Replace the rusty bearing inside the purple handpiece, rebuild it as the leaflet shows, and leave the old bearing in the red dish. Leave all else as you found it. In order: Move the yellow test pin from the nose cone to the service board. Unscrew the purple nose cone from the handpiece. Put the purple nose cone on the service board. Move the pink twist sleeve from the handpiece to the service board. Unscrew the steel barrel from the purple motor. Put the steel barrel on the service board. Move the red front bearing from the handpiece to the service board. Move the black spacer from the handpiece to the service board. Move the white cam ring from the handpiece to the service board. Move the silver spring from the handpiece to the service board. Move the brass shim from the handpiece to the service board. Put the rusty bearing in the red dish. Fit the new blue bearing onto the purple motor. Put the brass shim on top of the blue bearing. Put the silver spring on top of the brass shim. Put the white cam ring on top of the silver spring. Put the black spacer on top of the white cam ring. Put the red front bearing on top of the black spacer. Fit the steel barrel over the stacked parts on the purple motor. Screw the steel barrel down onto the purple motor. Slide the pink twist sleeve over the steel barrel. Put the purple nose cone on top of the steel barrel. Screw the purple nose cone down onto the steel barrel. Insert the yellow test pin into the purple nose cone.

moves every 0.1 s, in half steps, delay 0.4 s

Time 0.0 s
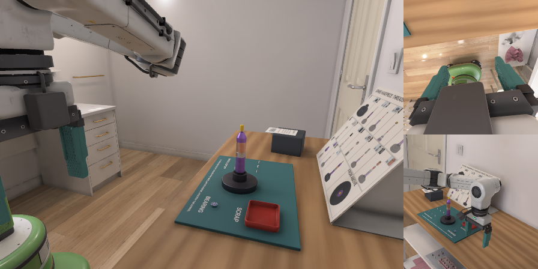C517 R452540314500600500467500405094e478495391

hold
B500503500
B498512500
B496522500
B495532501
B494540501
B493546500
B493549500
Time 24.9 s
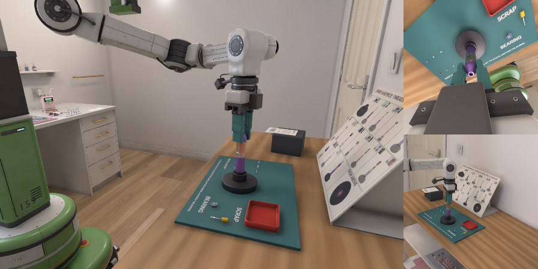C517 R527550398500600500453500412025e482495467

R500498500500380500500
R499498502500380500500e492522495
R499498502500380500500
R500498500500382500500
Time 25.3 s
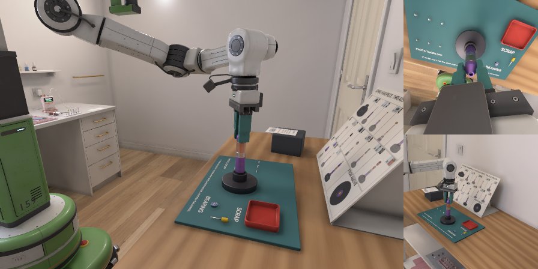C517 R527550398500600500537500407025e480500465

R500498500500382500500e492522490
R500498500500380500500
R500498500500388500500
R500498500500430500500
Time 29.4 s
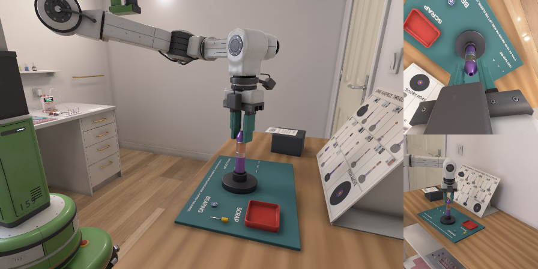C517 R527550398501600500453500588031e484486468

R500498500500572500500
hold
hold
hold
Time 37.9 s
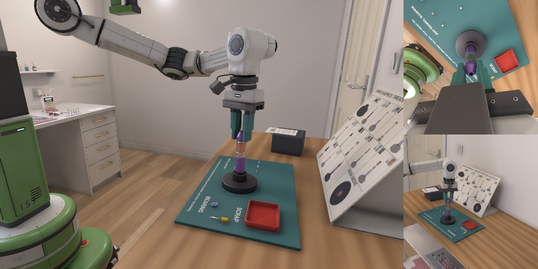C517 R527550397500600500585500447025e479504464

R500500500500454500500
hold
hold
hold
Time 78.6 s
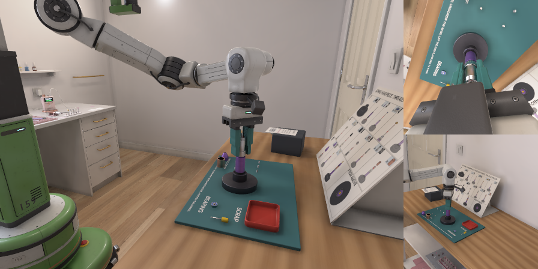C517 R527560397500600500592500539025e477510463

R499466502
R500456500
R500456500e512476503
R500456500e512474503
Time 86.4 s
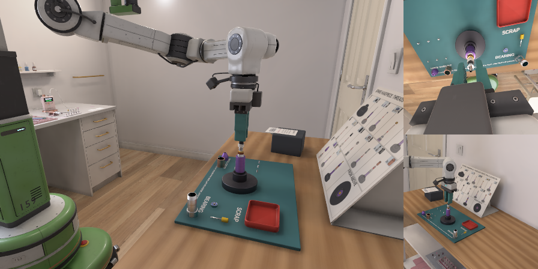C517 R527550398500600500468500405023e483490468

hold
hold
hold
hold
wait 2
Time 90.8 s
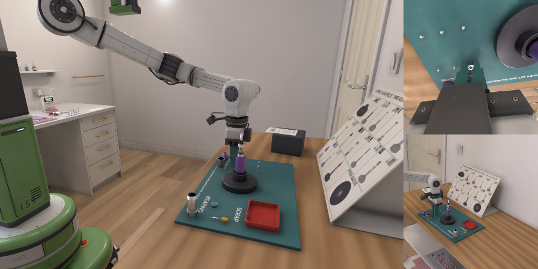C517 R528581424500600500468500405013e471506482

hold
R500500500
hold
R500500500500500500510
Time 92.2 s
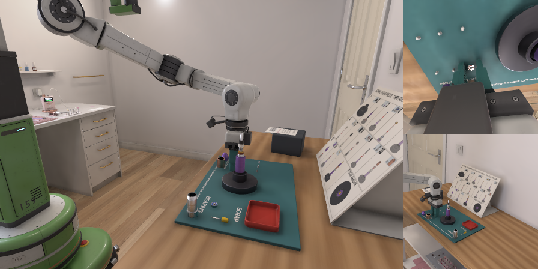C517 R528582423500600500468500405023e471505481

R498394473502500501500e525446495
R500396467e526442488
R499402461e526446481
R499422447
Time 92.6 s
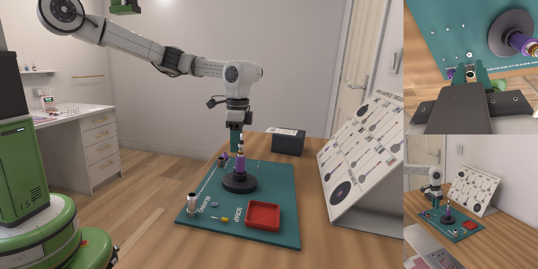C517 R528562421500600500468500405023e474497484

R499448428
R499478421
R498500425
R498518451
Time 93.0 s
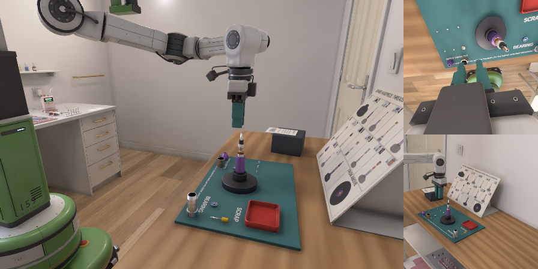C517 R528542413500600500468500405023e480486480

R498524477
R499516494
hold
hold
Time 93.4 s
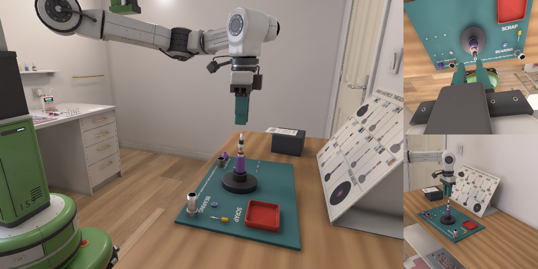C517 R527541398500600501468500405023e484485468

hold
R501524503e498504503
R501546503
R501548503
R500534500
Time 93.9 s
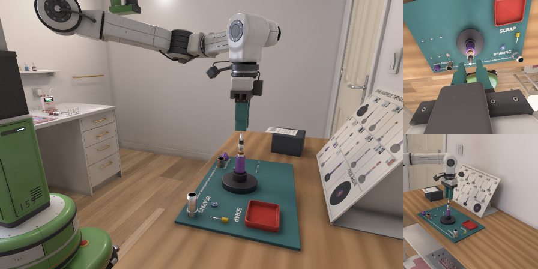C517 R527543397500600500468500405023e484487468

R500518500
hold
hold
hold
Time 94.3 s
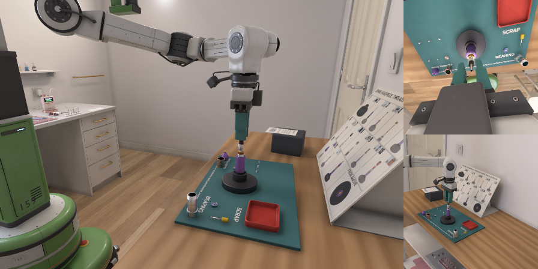C517 R527551398500600500468500405023e483490467

R500500500498500499486
hold
hold
hold
hold
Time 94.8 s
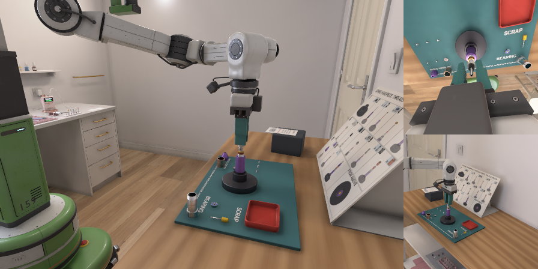C517 R528552398500600500468500405023e483491468

hold
hold
hold
R500478500
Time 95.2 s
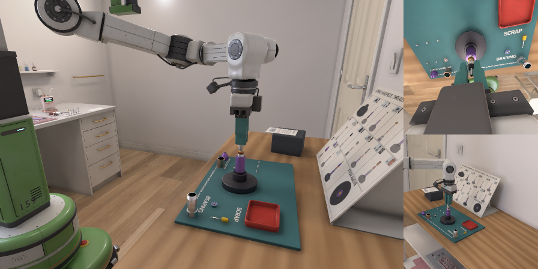C517 R528553398500600500468500405012e483491468

R499458502
R499452502
R500460500
R500474500
hold
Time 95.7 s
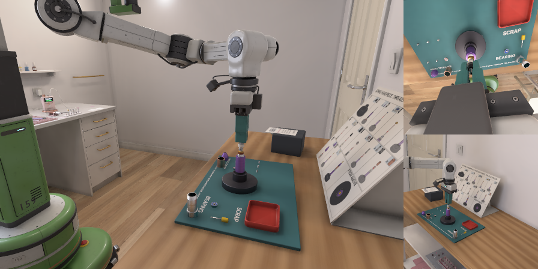C517 R528548398500600499468500405011e483489468

hold
hold
R502502530e494496520
R505506563e484496547
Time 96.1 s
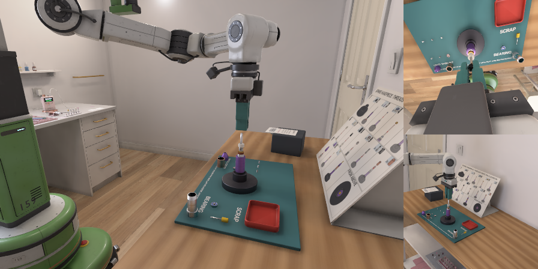C517 R528543398500600500468500405011e484487468

R509516586
R508530591
R509550589
R509564582
R506576568502500501500e471530531
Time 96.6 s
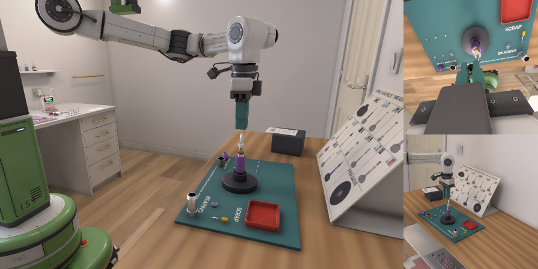C517 R529545409500600500468500405011e481487477

R505578555
R503570535
R501560520
R501554510
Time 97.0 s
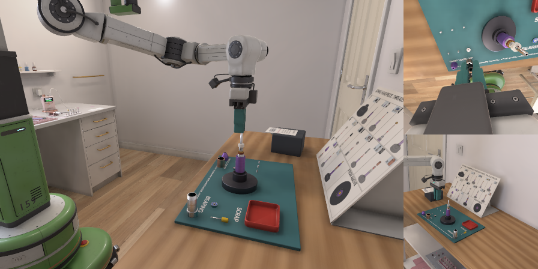C517 R530555424500600500468500405011e474493486

R500556507
R501554503
R500546500e498516492
R498528499
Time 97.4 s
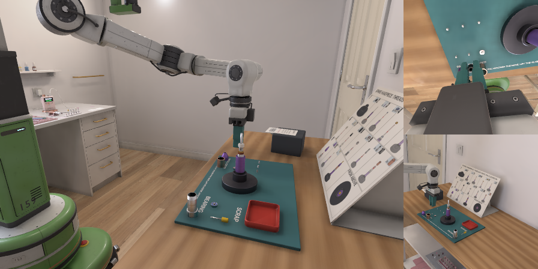C517 R531570431500600500468500405011e471500487

R500508500
hold
hold
hold
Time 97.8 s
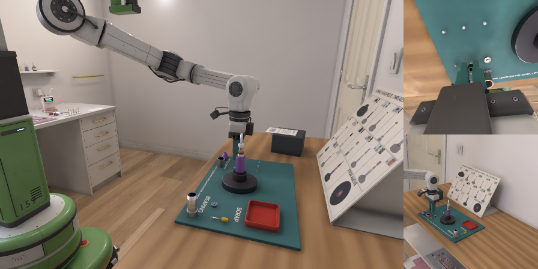C517 R531581432500600500468500405011e470504485

hold
R500504500
R500510500
R500512500
R500512500
hold
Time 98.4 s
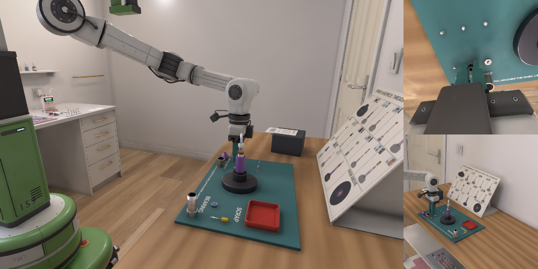C517 R531581432500600500468500405011e470504485

hold
hold
R498500499500500500510
hold
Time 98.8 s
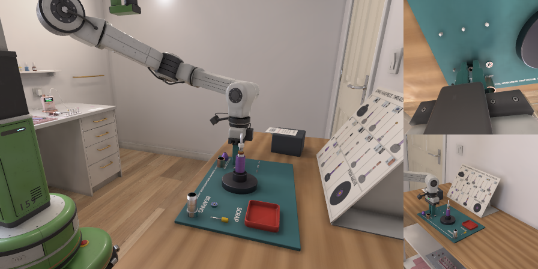C517 R531584432500600500468500405011e470505484

hold
R500500500
hold
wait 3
R500472500500500500504
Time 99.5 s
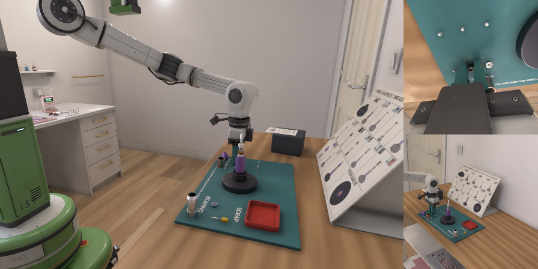C517 R531584432500600500468500405021e470505484

R500442500
R499420497
R498412492e512454515
R499404480
R496402469
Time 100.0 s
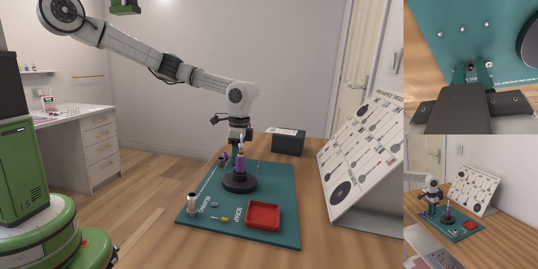C517 R531578432500600500468500405025e470503485

R493404462
R495406459500500500500e522454488
R493420448e527456477
R493438436
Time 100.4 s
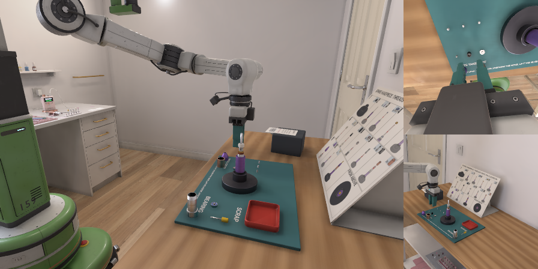C517 R531561429500600500468500405025e473494487

R491460421
R491480411
R490496415
R492508431e518502450
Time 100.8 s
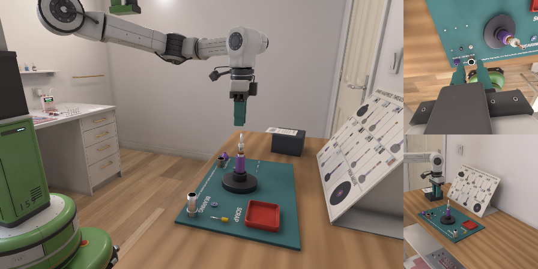C517 R529543419501600500468500405025e479485482

R495516459e509502470
R497522482
R499516494
hold
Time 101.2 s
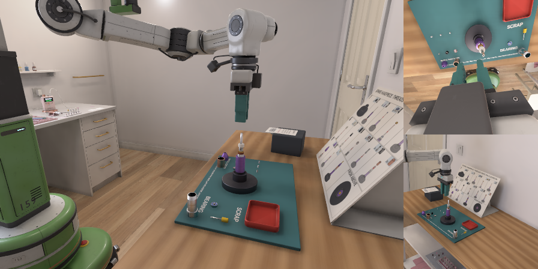C517 R528539402500600500468500405025e484485470

hold
hold
hold
R500516500
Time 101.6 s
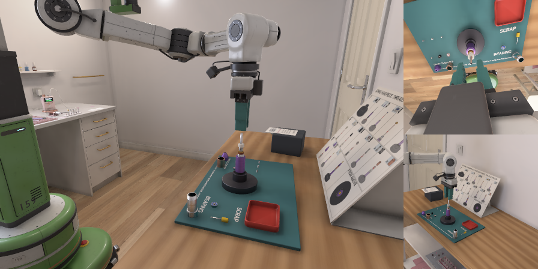C517 R527543398500600500468500405025e484486468

R502534501
R500546500
R500546500
R499538502
R499524502
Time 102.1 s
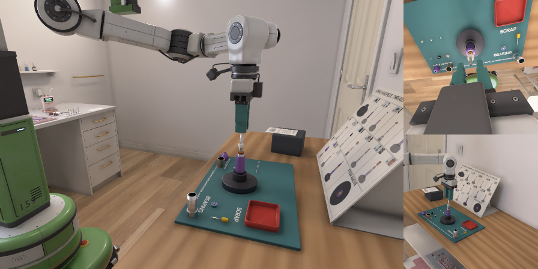C517 R528546398500600500468500405025e484488468

R500510500
R500502500
hold
hold
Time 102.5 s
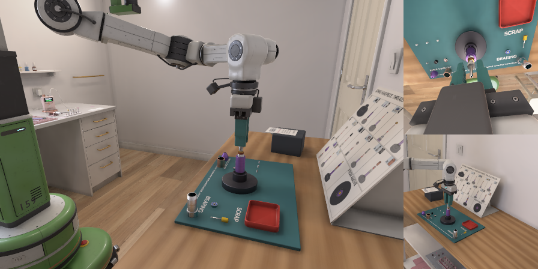C517 R527554398500600500468500405025e483492467

R500500500500500500487
hold
hold
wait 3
R500498500500500500496
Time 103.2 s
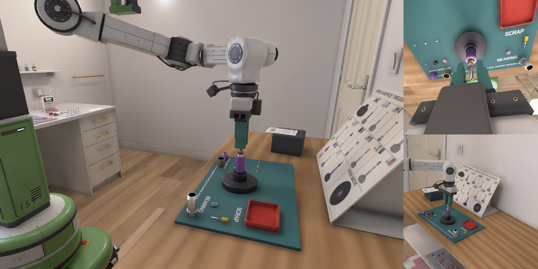C517 R528555398500600500468500405021e483492467

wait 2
R500476500
R500452500e506468509
R500442500
R499448502
R497468501
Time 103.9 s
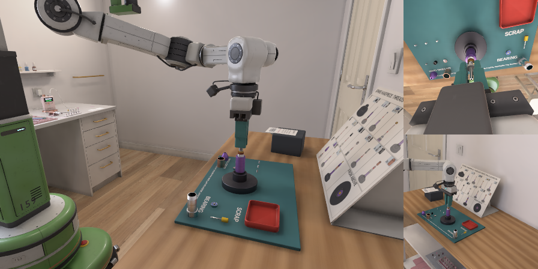C517 R527554398500600500468500405015e483492467

R500488500
hold
hold
R516504520
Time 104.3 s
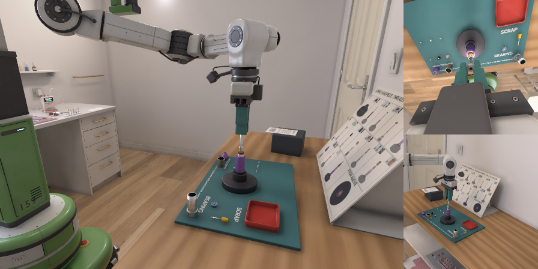C517 R527543398500600500468500405015e484486468

R533510540
R547524556
R550540558
R548558555
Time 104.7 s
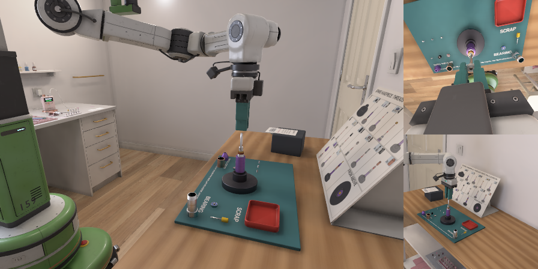C517 R529543399500600500468500405015e484486469

R541570548e492524502
R531576537e492526497
R523572527e493528493
R514564516e492530490
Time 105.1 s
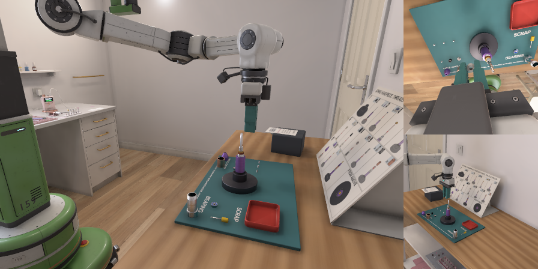C517 R538549410500600500468500405015e482489471

R508556510e493528488
R504554505e493524488
R502552501e493522488
R500548500e496520488
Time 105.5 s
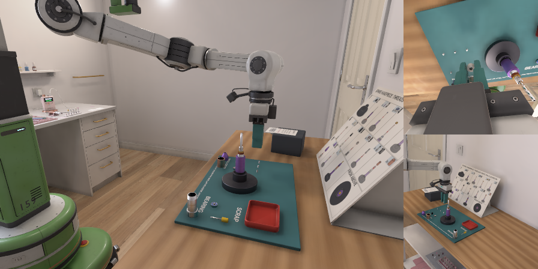C517 R544566417500600500468500405015e481495469

R500542500
R500524500
R500508500
hold
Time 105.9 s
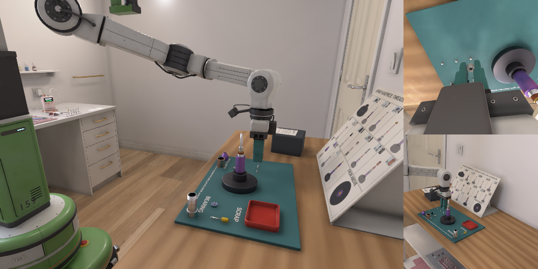C517 R545576418500600500468500405015e480500466

hold
R500502500
R498508499
R498512499
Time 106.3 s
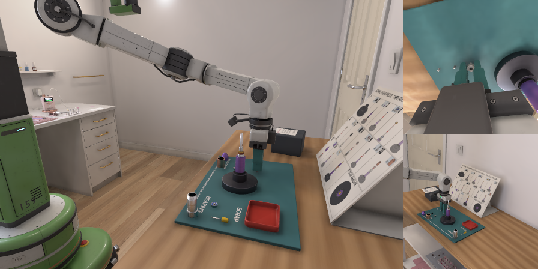C517 R545581418500600500468500405015e480502465

R500512500
R500508500
hold
hold
R500500500500500500510
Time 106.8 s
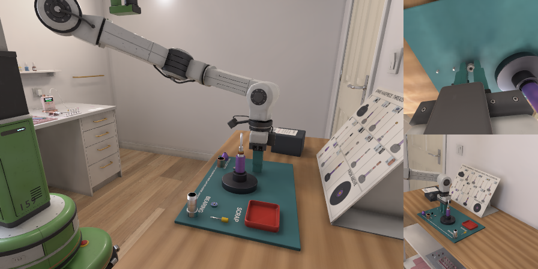C517 R545583418500600500468500405015e480503464

hold
hold
hold
hold
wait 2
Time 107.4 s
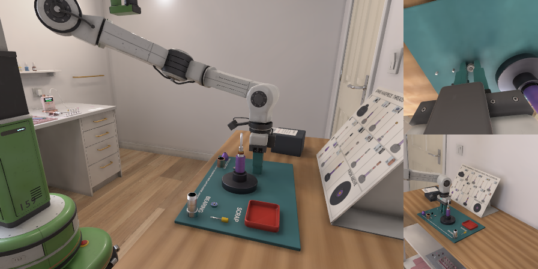C517 R545584418500600500468500405022e480503464

hold
R499468502500500500495
R498436499
R498412496
R493404493e506454528
R487396487e508448524
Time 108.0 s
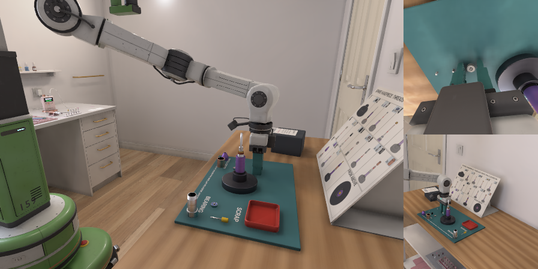C517 R545583418500600500468500405025e480502465

R482394479e511446516
R478396474
R473400471
R460422458
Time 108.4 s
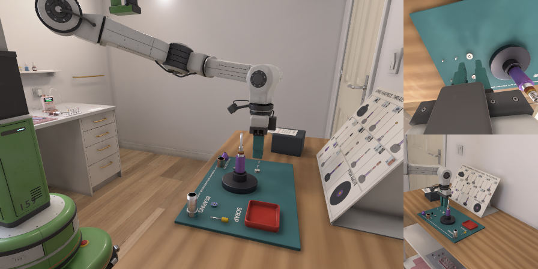C517 R544565417501600500468500405020e481493471

R452448445
R447480438e506496483
R451500443e505504482
R467516462e503512485
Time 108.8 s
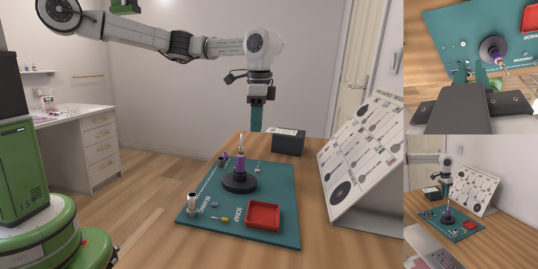C517 R539543411501600500468500405020e483484472

R484522480e500512493
R496516495
R498506499
hold
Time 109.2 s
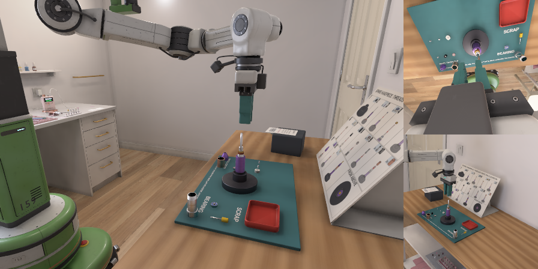C517 R528540399501600500468500405020e484485469

hold
R500520500
R500542500
R500556500
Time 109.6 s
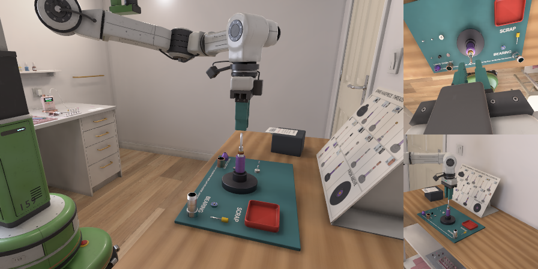C517 R527543398500600500468500405020e484486468

R500556500498500499500
R500546500
R500532500
R500514500
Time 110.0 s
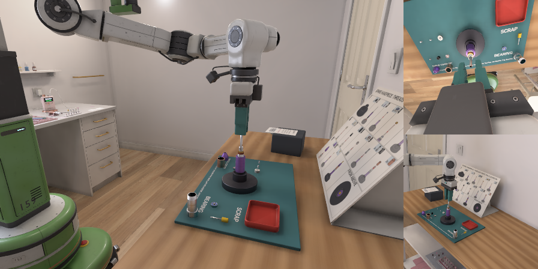C517 R527548398500600500468500405020e483490468

hold
hold
R500500500500500500488
hold
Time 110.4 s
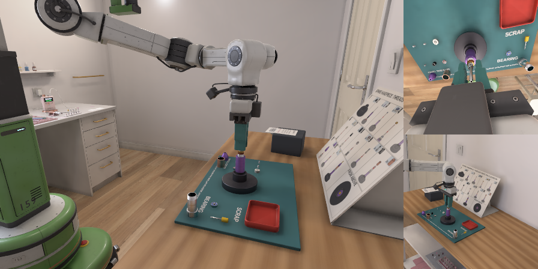C517 R527557398500600500468500405020e482494467

hold
hold
hold
hold
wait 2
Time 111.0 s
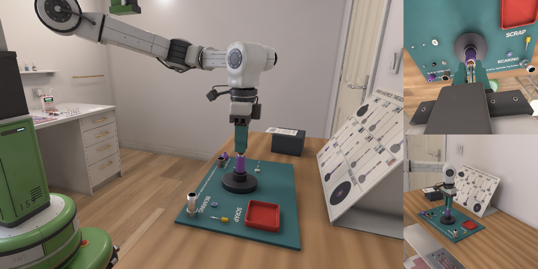C517 R527558398500600500468500405012e482494467

R500480500e505482503
R500460500
R499446502
R497446501
R500450500
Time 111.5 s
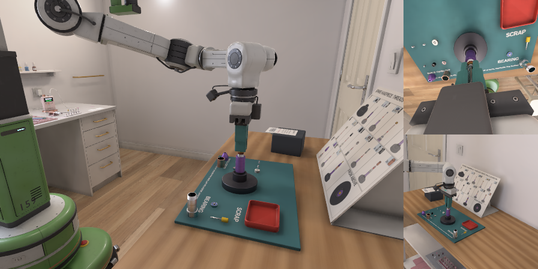C517 R527556398500600499468500405011e483493467

R500460500
R500476500
hold
hold
